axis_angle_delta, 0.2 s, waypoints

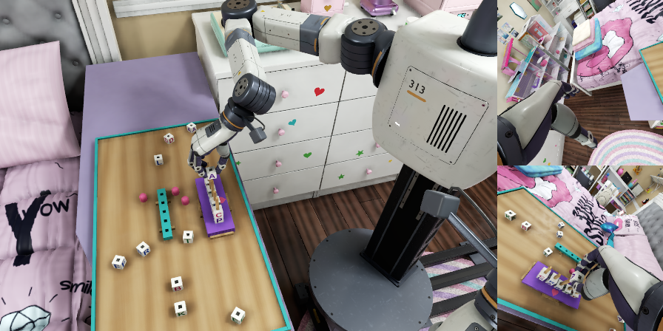R 454 -315 895, 2 -1 -100, 91 -42 2, 18, tips 15 30 124, 21 63 125, 4 63 125, -12 58 121, -28 60 109. L 576 245 1093, 0 0 -100, -100 0 0, 96, tips 15 12 123, 21 -106 124, 4 -106 125, -13 -107 122, -28 -104 102. Base. Camera 779 212 1546, -45 -53 -72, -77 64 1

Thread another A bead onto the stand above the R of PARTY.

right position: 0.0 0.1 -0.5; rotation: 0.83 -0.23 0.50 0.3; gripper: 0.3; thumb: 0.1 1.0 -0.3; index: 0.0 -0.8 -0.2; middle: 0.1 -0.4 -0.2; ring: 0.0 0.1 0.0; little: 0.0 0.1 0.0
left position: 0.0 0.0 0.0
base: -0.1 0.0 0.0
